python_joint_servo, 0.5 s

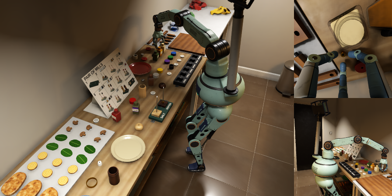R joints 57 66 46 7 65 -73, 363 -578 34, 1 0 -100, 97 23 1, 30, tips 0 -23 146, 20 12 146, -20 12 146. Torso joints 294. Base. Camera 390 1480 1088, 3 -78 -63, -100 -3 -1
arm.servo_j([0.990, 1.146, 0.802, 0.116, 1.130, -1.273])
arm.gripper.move(0.030)
arm.move_thumb(0.000, -0.023, 0.146)
arm.move_index(0.020, 0.012, 0.146)
arm.move_middle(-0.020, 0.012, 0.146)
torso.move(0.294)
base.move(0.000, 0.000, 0.000)

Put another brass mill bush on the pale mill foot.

arm.servo_j([0.986, 1.180, 0.794, 0.117, 1.102, -1.274])
arm.gripper.move(0.017)
arm.move_thumb(0.000, -0.016, 0.146)
arm.move_index(0.015, 0.009, 0.146)
arm.move_middle(-0.013, 0.008, 0.146)
